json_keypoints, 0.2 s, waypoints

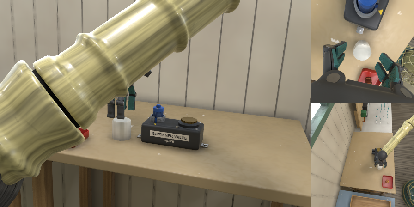R 678 -373 89, 0 0 -100, -96 26 0, 89. Base. Camera -311 -457 386, 96 -2 -26, -1 -100 4
{"arm": {"points": [678.5, -372.8, 209.0, 730.6, -387.1, 88.8, 625.6, -358.5, 89.2]}, "base": [0.0, 0.0, 0.000]}

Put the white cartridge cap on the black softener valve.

{"arm": {"points": [678.6, -373.2, 206.4, 730.7, -387.5, 86.2, 625.8, -358.7, 86.5]}}
